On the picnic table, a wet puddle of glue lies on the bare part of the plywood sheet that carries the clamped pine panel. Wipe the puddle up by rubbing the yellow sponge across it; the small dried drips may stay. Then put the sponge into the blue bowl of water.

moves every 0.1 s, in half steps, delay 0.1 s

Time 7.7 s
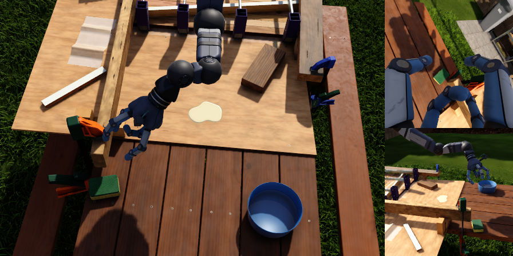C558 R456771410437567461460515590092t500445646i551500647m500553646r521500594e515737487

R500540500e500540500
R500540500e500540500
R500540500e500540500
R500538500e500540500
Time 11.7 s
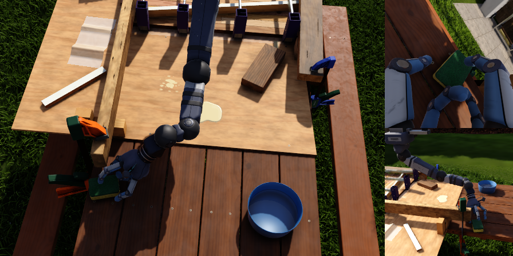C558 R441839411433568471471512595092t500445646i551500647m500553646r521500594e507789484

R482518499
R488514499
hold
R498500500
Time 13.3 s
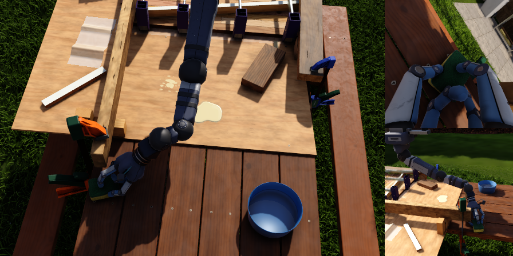C558 R438842411433568470470512595048t500473648i531500647m500537649r521500594e504788484

Rm500486498
Rm500488498
Rm499489497
Rt500504498
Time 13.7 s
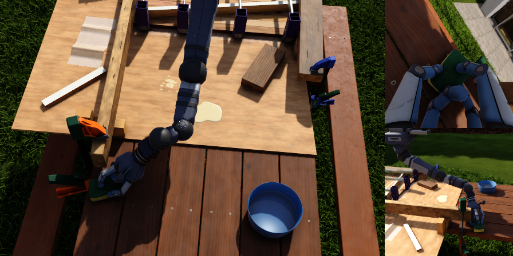C558 R438842411433568470470512595042t500472648i531500647m501531650r521500594e504788484

R502500500
R510492499
R520484495
R530476494500498500500
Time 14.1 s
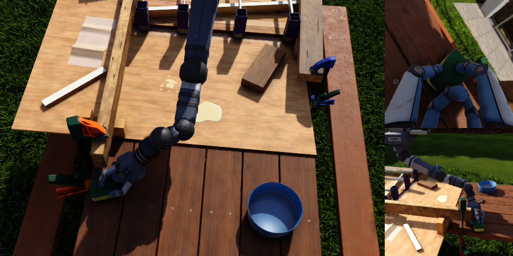C558 R439841411433568470470512595042t500472648i531500647m500530649r521500594e505788484

R536468496500494500500
R542462502500486500500
R548456505500482500500
R550456505500482500500
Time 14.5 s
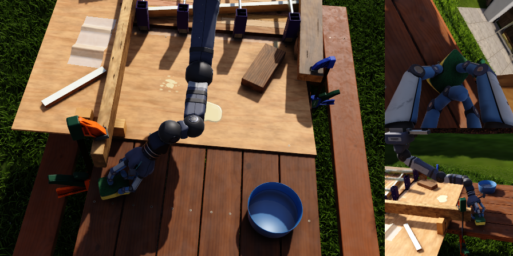C558 R448834410436568465463513592042t500472648i531500647m500530649r521500594e510792486

R546460503500484500500
R526476504
R508492502500498500500
hold
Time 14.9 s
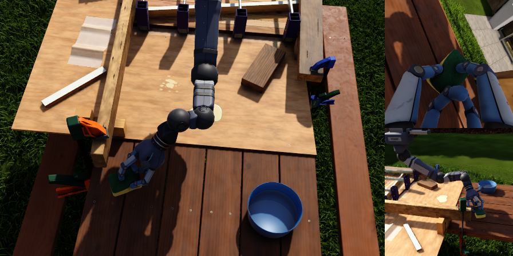C558 R456827411439568459455513588042t500472648i531500647m500529649r521500594e514795488

hold
hold
hold
R500494500
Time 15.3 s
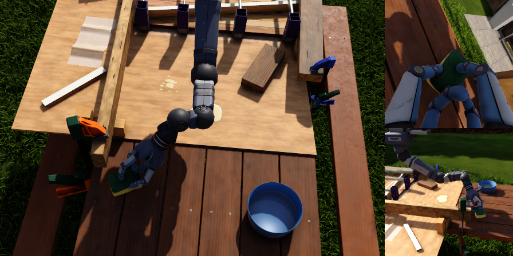C558 R456827411439568459455513588042t500472648i531500647m500529649r521500594e514795488

R500486500e500484500
R500474498e500472502
R500466500e500464502
R500458500e500458500
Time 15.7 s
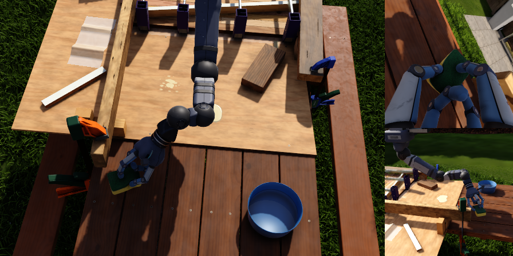C558 R456823410439568459455513588042t500472648i531500647m500529649r521500594e514792487

R500448500e500452496
R500448500e500454496
R500456500e500458498
R500460500e500460500
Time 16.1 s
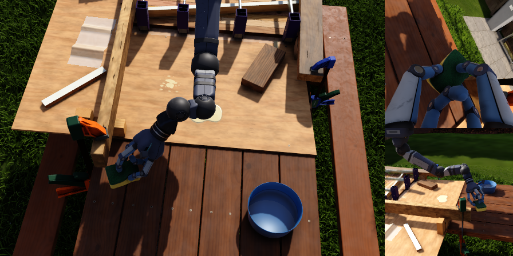C558 R456812411439568459455513588042t500472648i531500647m500529649r521500594e514782487

R500462500e500462502
R500460500e500460500
R500460500e500460500
R500460500e500460500
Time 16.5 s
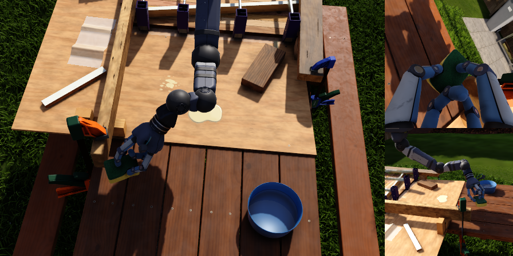C558 R456803411439568459455513588042t500472648i531500647m500529649r521500594e514773487

R500460500e500460500
R500462500e500460500
R500460500e500460500
R500460500e500460500
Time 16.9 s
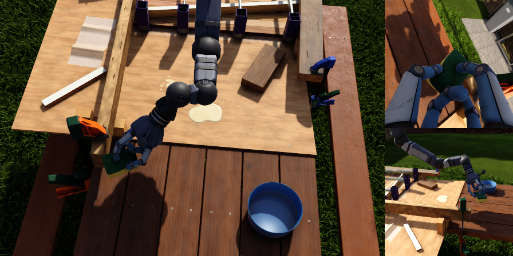C558 R456794411439568459455513588042t500472648i531500647m500529649r521500594e514765487

R500460500e500460500
R500462500e500460500
R500460500e500460500
R500462500e500460500
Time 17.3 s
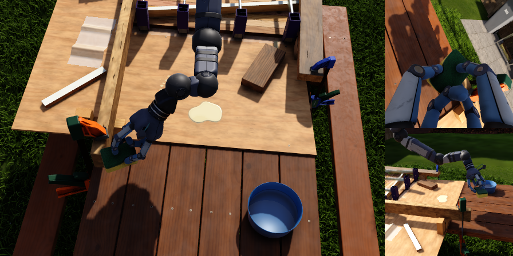C558 R456786411439568459455513588042t500472648i531500647m500529649r521500594e514756487

R500460500e500460500
R500460500e500460500
R500466500e500464502
R500476500e500470504
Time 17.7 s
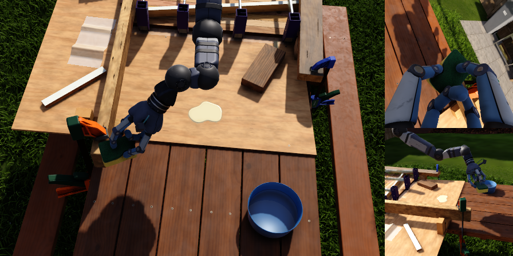C558 R456777411439568459455513588042t500472648i531500647m500529649r521500594e514747487

R500486502e500482504
hold
R500500500
hold
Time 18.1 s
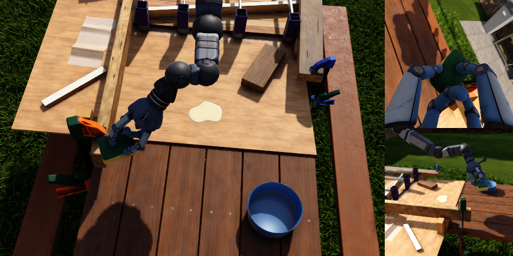C558 R456775411439568459455513588042t500472648i531500647m500529649r521500594e514743488

hold
hold
hold
B499502500
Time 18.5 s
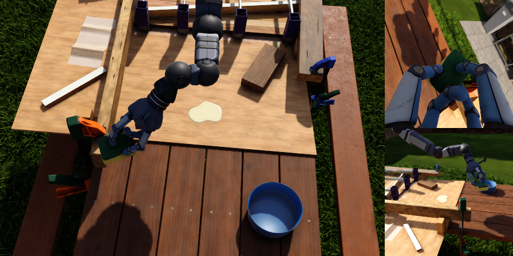C558 R456775411439568459455513588042t500472648i531500647m500529649r521500594e514743488

B499503500
B500505500
B501506500
B500507500
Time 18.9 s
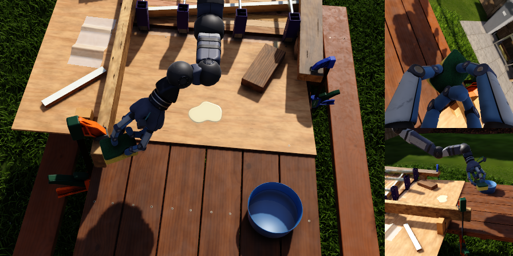C558 R457775411439568459455513588042t500472648i531500647m500529649r521500594e515743488

B500507500
B500508500
B500509500
B500510500
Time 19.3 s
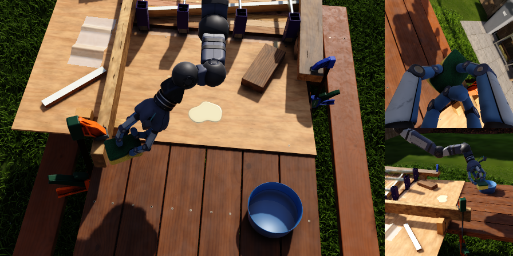C558 R460775410439568459455513588042t500472648i531500647m500529649r521500594e518743487

B500511500
B500511500
B500510500
B500510500
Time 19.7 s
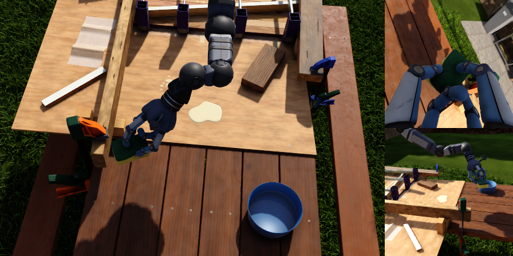C558 R465775410439568459455513588042t500472648i531500647m500529649r521500594e523743487

B500510500
B500510500
B500509500
B500508500
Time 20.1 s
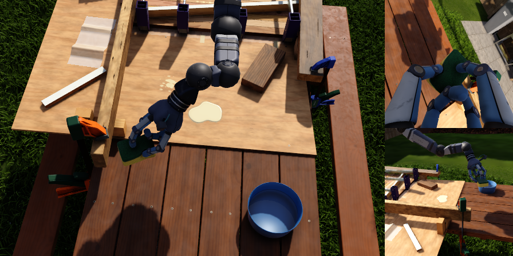C558 R469775409439568459455513588042t500472648i531500647m500529649r521500594e527743487

B500507500
B500506500
B500504500
B500503500
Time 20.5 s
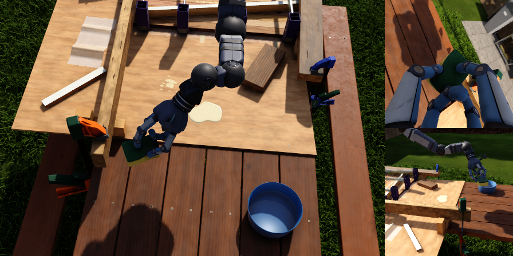C558 R472775409439568459455513588042t500472648i531500647m500529649r521500594e531743486

B500502500
hold
B500501500
B500502500
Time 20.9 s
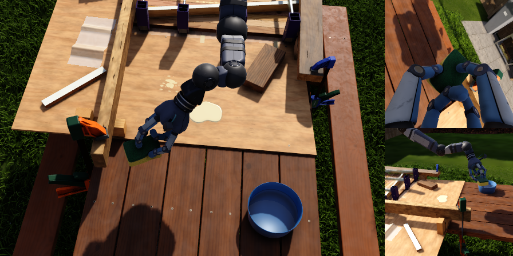C558 R473775409439568459455513588042t500472648i531500647m500529649r521500594e531743486

B500504501
B500505501
B500507500
B500508499
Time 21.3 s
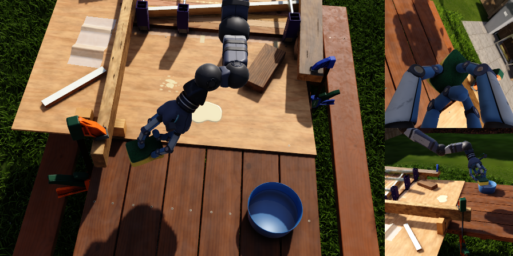C558 R475775409439568459455513588042t500472648i531500647m500529649r521500594e533743486

B499509500
B499509500
B500510500
B501510500
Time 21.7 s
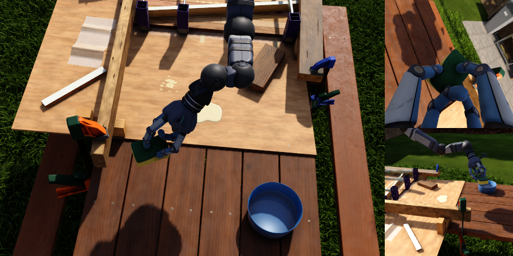C558 R479775409439568459455513588042t500472648i531500647m500529649r521500594e537743486

B500510500
B500510500
B500510500
B500509500
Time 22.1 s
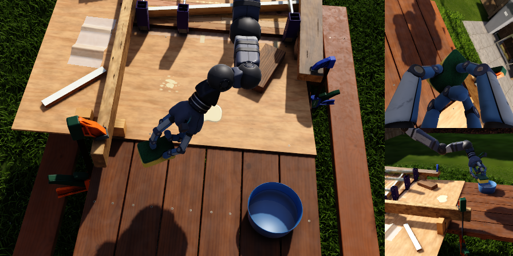C558 R483775408439568459455513588042t500472648i531500647m500529649r521500594e541743485

B500508500
B500506500
B500505500
B500504500
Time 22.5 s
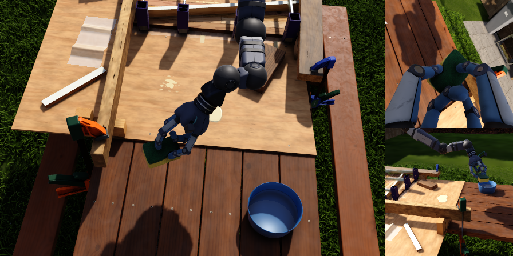C558 R487775408439568459455513588042t500472648i531500647m500529649r521500594e545743485

B500503500
hold
hold
B500502500
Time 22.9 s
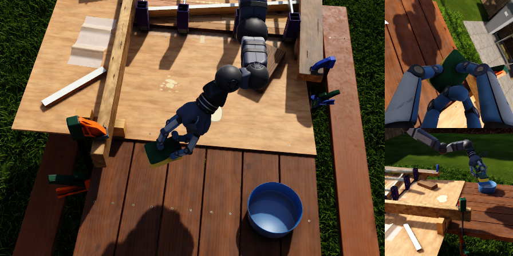C558 R488775408439568459455513588042t500472648i531500647m500529649r521500594e546743485

B500504500
B500505500
B500505500
B500506500
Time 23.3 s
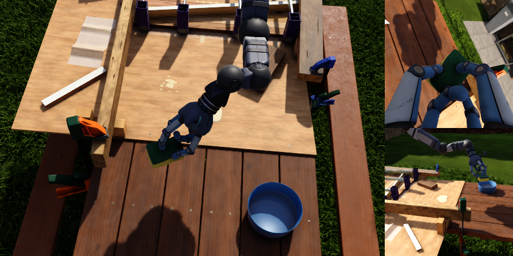C558 R489775408439568459455513588042t500472648i531500647m500529649r521500594e547743485

B500508501
B500509501
B500510500
B500510500
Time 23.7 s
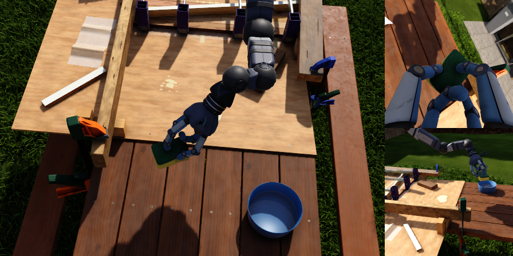C558 R493775407440568459455513588042t500472648i531500647m500529649r521500594e551743484

B500510500
B500510500
B500510500
B500510500
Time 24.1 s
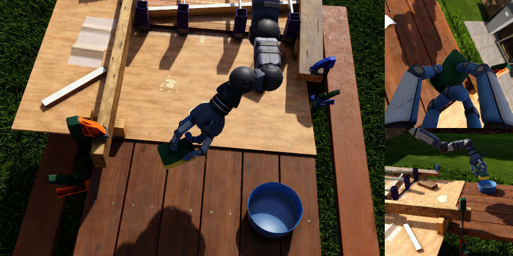C558 R497775407439568459455513588042t500472648i531500647m500529649r521500594e555743484

B499510500
B499510500
B500509500
B501508500
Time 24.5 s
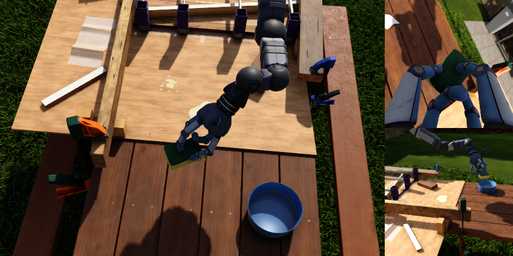C558 R502775407440568459455513588042t500472648i531500647m500529649r521500594e559743484

B500506500
B500505500
B500504500
B500504500
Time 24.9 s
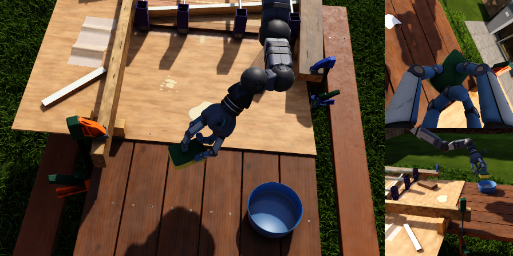C558 R504775406439568459455513588042t500472648i531500647m500529649r521500594e562743484

hold
hold
B500501500
B500502500
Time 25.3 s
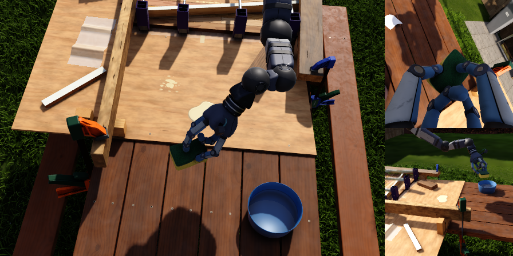C558 R505775406439568459455513588042t500472648i531500647m500529649r521500594e563743483

B500504500
B500506500
B500507500
B500508500
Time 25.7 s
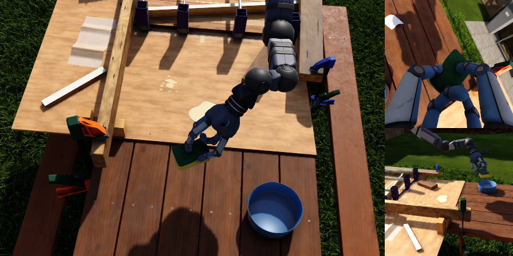C558 R507775406440568459455513588042t500472648i531500647m500529649r521500594e565743483

B500509500
B500510500
B500510500
B500510500
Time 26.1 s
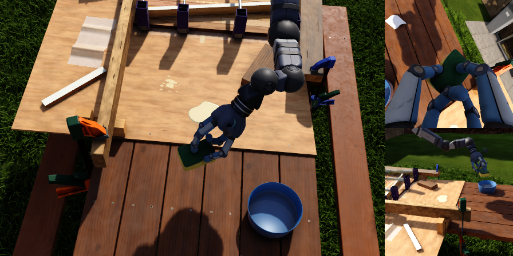C558 R511775406440568459455513588042t500472648i531500647m500529649r521500594e569743483

B500510500
B500510500
B500509500
B500508500
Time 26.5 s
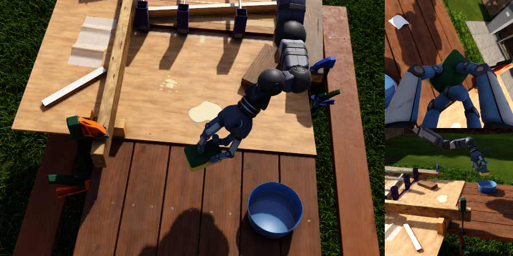C558 R515775405440568459455513588042t500472648i531500647m500529649r521500594e573743483

B500507500
B500507500
B500505500
B500504500
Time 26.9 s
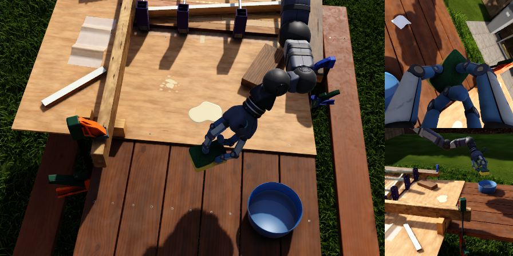C558 R519775405439568459455513588042t500472648i531500647m500529649r521500594e576743482

hold
hold
B500502500
B500504500
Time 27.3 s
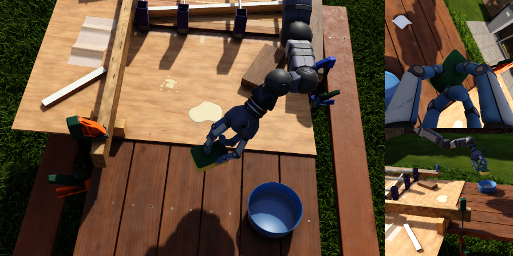C558 R519775405439568459455513588042t500472648i531500647m500529649r521500594e577743482

B500506500
B500508500
B500509500
B500509501
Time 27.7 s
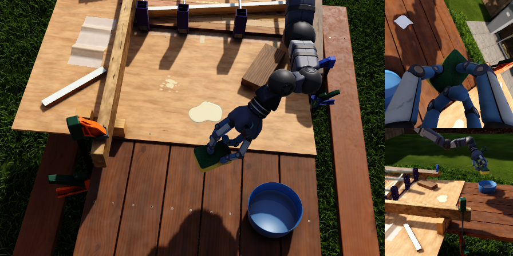C558 R522775405439568459455513588042t500472648i531500647m500529649r521500594e580743482

B500509501
B500509500
B500508499
B500506500
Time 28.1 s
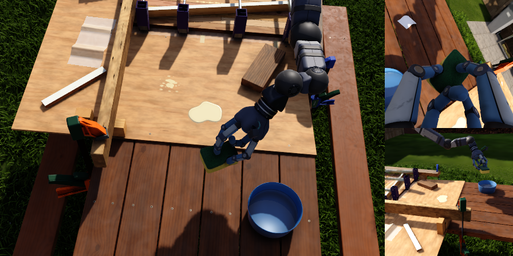C558 R526775404440568459455513588042t500472648i531500647m500529649r521500594e584743482

B500503500
hold
hold
hold
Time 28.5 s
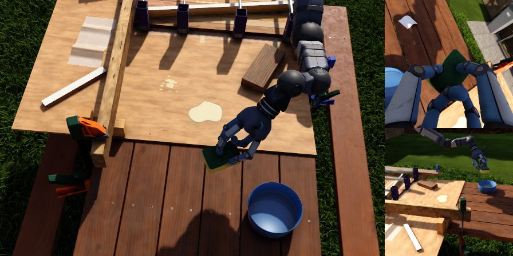C558 R527775404439568459455513588042t500472648i531500647m500529649r521500594e586743481

hold
R483518511
R464538524498498502500
R450556539498496502500
